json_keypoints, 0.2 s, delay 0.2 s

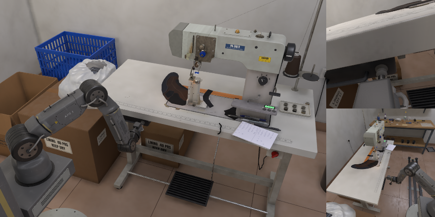R 587 -269 20, 100 0 1, 0 -100 0, 0. Base. Camera -547 -822 1007, 76 29 -58, 35 -94 -1
{"arm": {"points": [466.7, -269.2, 19.4, 586.7, -259.3, 20.1, 586.6, -279.3, 20.1]}, "base": [0.0, 0.0, 0.000]}

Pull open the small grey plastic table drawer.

{"arm": {"points": [451.8, -269.3, 19.6, 571.8, -259.5, 20.1, 571.8, -279.5, 20.1]}}
